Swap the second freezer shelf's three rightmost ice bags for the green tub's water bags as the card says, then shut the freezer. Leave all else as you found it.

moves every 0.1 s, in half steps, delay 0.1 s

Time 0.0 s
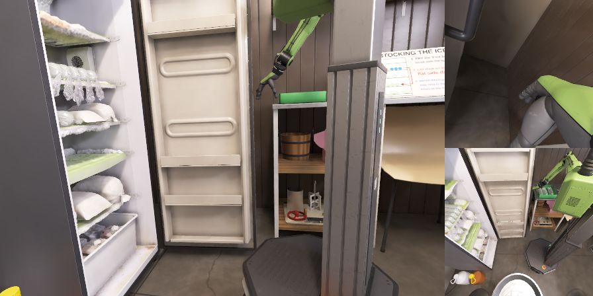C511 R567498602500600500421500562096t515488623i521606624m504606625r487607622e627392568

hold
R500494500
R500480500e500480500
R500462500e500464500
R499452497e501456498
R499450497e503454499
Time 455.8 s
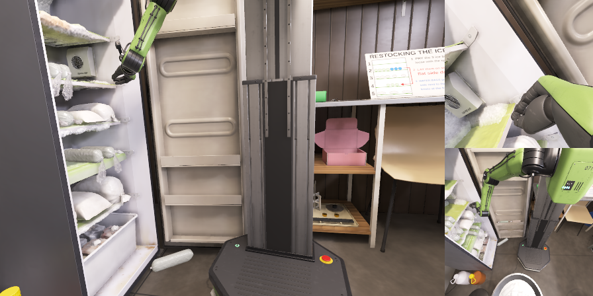C511 R380468534409529530529491595000t514547622i522554626m504552624r487551622e449398513

R504490499506500498500t501498500i500499500m500501501
R506488498506498500500
R507486496504498501500
R509484495504498501500
R510484497506498500500
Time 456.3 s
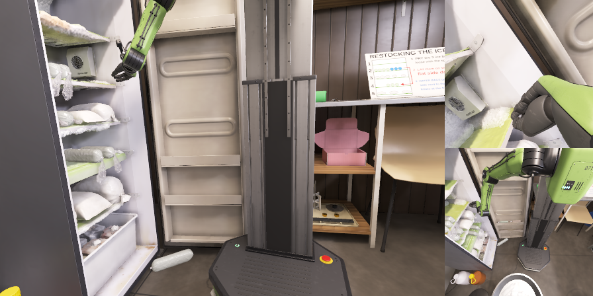C511 R382465533409528530528487595000t514544623i522554626m504553625r487551622e448396513

R509484495506498500500m501500499
R509486495
R506492498502500501500i499498499
hold
R500498500
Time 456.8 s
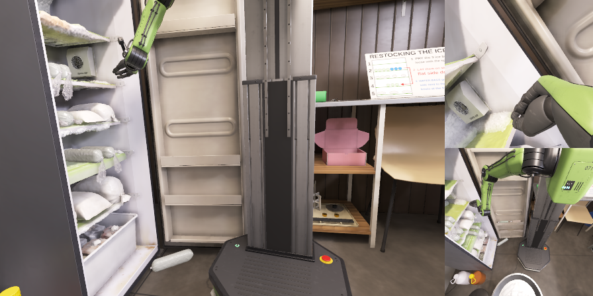C511 R383462533408526531527484595000t514544623i521554626m505553624r487551622e447394514

hold
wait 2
R530502487t501498501i500501500m499503501r500504501
R562504476498502499500t500482503i501516502m499514502r500513502
R581506470497504497500t500464502i502531501m499533501r499532502
R582506468494504495500t500461500i500533500m500534500r500533500
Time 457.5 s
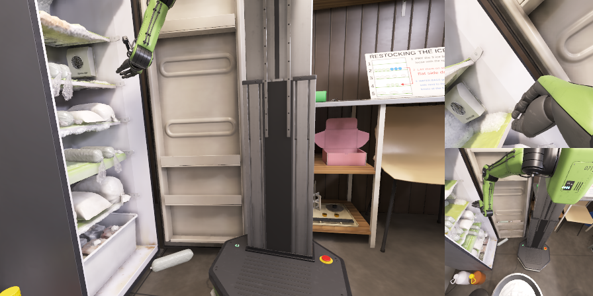C511 R395463528410529532528485595038t514521626i523575627m503575627r487572624e450394516

R579516464490506493500i499524498r501524498
R576530461483506492500m501511499r501511498
R571546457474506491500r500507499
R566558454469506488500
R565564450466506489500
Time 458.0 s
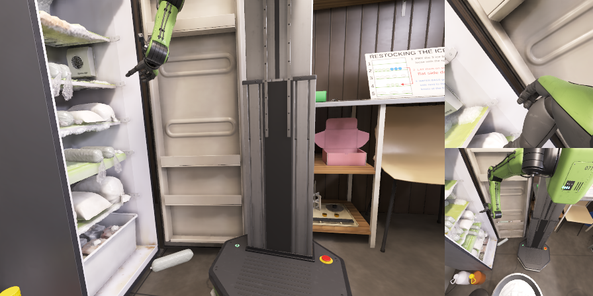C511 R413473519414541530532499595075t515502624i521592625m504592625r487591622e458399520

R566566449466508489500
R566566447465508487500
R566564447465508487500
R566562447465508487500
R568562447465508487500
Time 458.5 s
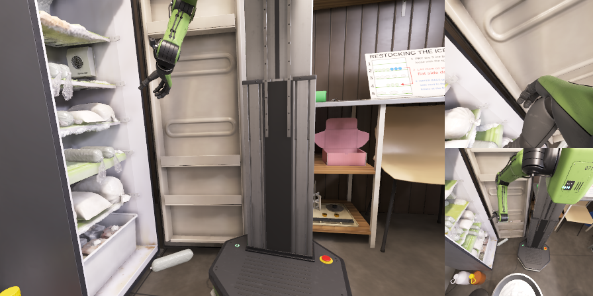C511 R430490505421558521540524588075t515501624i521592625m504592625r487592622e470409520

R568562447467510487500
R570562446468510489500
R569560444468510489500
R572560446468510489500
R571558444469510488500
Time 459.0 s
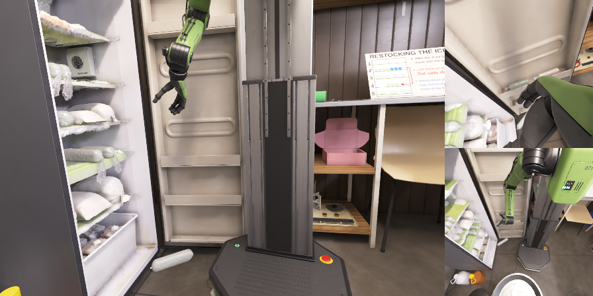C511 R449508490430571507553544573075t515501624i521592625m504592625r487592622e484418518

R572558446469512488500
R573558443470512490500
R571556444472512489500
R565548450476510490500
R554540457479508492500
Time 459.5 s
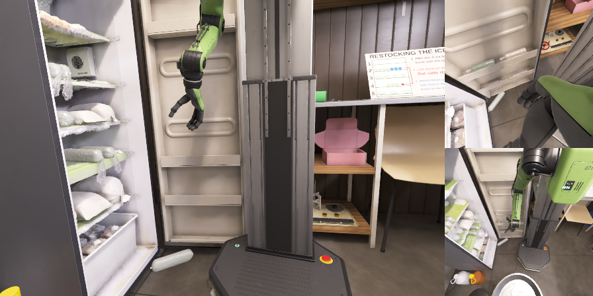C511 R465521477436577497563554556075t515501624i521592625m504592625r487592622e499426513

R534524475
hold
hold
hold
R502500499
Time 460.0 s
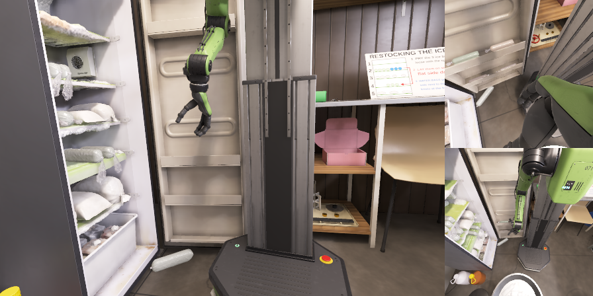C511 R470524474438578494565555552075t515501624i521592625m504592625r487592622e502427512

R502504499
R502510499498500501500e501508502
R500516500e501516502
R500522500500500500500e501524502
R500528500e500530500
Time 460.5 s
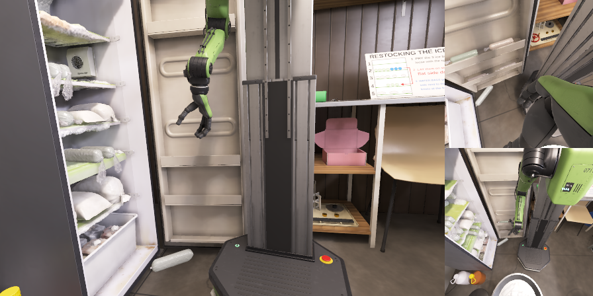C511 R470527473438578494565556552075t515501624i521592625m504592625r487592622e502430512

R500536500e500538500
R500542500e500542500
R500548500e499546498
R500552500e501548496
R502552499e501548496
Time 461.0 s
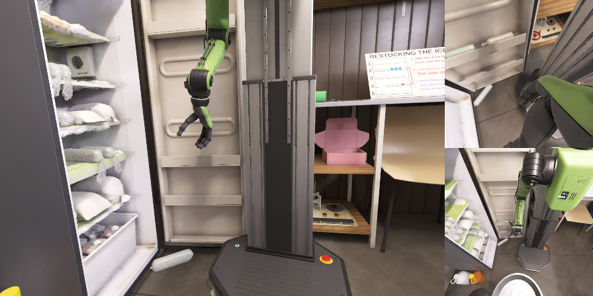C511 R470538474438578494565556552075t515501624i521592625m504592625r487592622e502441511

R502550499e501546498
R502544499e500544500
R500542500e501544502
R500544500e500546500
R500546500e500546500
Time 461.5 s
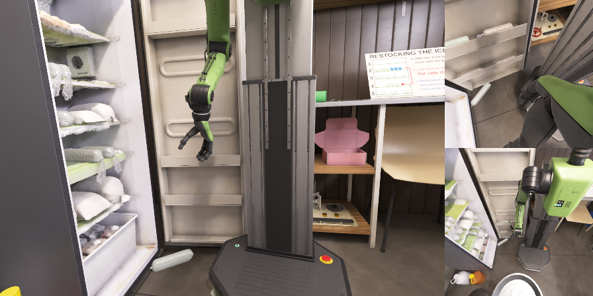C511 R470551473438578494565556552075t515501624i521592625m504592625r487592622e502453511

R502546499e500546500
R502546499e500546500
R500548500e500546500
R500544500e500544500
R500542500e500542500
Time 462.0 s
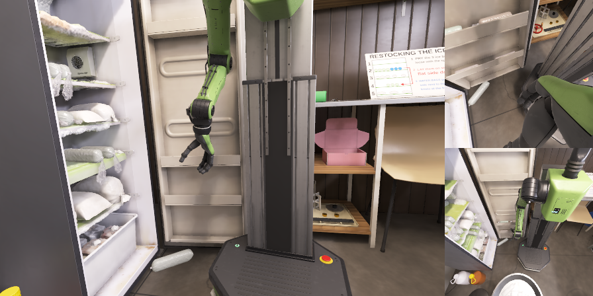C511 R470563473438578494565556552075t515501624i521592625m504592625r487592622e502465511

R500540500e501540502
R500544500e500544500
R502544499e500544500
R502542499e500544500
R502544499e500544500
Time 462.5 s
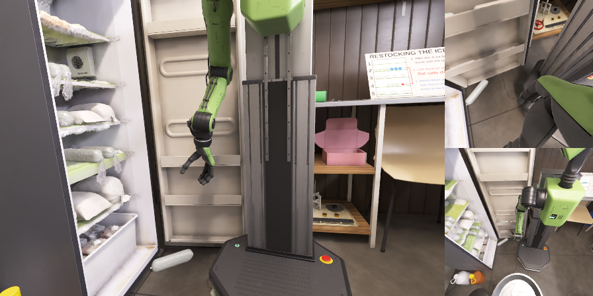C511 R470574473438578494565556552075t515501624i521592625m504592625r487592622e502476511

R500544500e500544500
R500546500e499544498
R500544500e500544500
R500546500e500546500
R500544500e501544502
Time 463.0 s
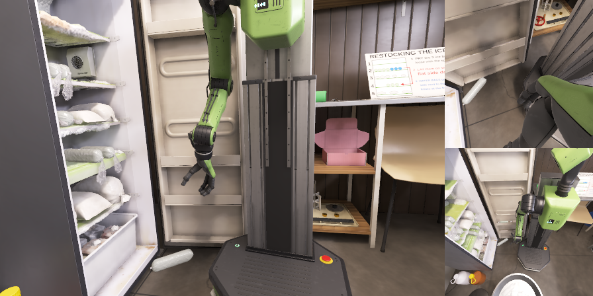C511 R470586473438578494565556552075t515501624i521592625m504592625r487592622e502488511

R500544500e500544500
R502544499e500544500
R502546499e500544500
R502544499e500544500
R500544500e500544500
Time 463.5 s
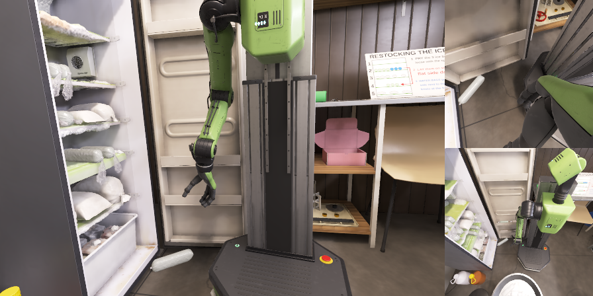C511 R470597473438578494565556552075t515501624i521592625m504592625r487592622e502500511

R500542500e500544500
R500544500e500544500
R500544500e500544500
R500544500e500544500
R500544500e500544500
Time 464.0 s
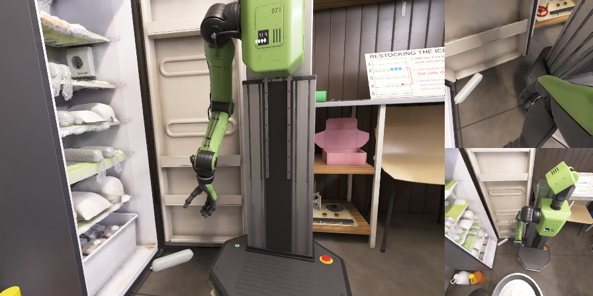C511 R470610473438578494565556552075t515501624i521592625m504592625r487592622e502511511

R500544500e500544500
R502544499e500544500
R502542499e500544500
R502538499e501542504
R500530500e500538506
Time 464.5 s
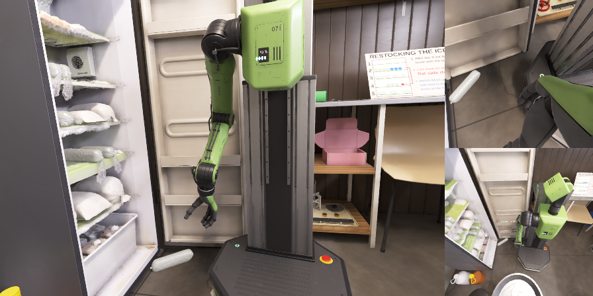C511 R470620473438578494565556552075t515501624i521592625m504592625r487592622e502522511

R500524500e499528504
R500518500e500518500
R500510500e499510498
hold
R500502500
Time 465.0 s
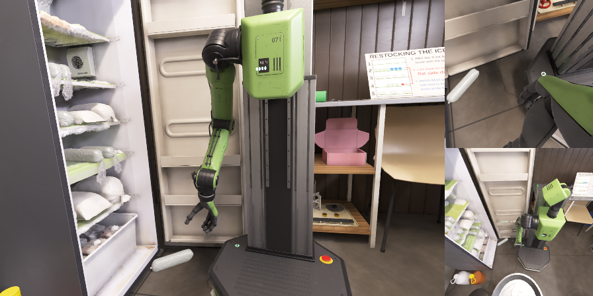C511 R470623474438578494565556552075t515501624i521592625m504592625r487592622e502527512

hold
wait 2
R478484519513490500500t500495500i500505500m500505500r500505500
R457466540523478502500
R440452557534470501500
R435446563537468500500
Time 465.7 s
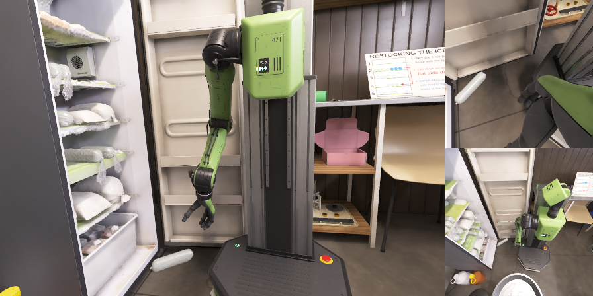C511 R463618480438579497557547567084t514497624i521596625m504596625r487597622e496524515

R431442564541468498500
R429440564541470498500
R429440562543472498500
R429438562545472497500
R431438562545474497500
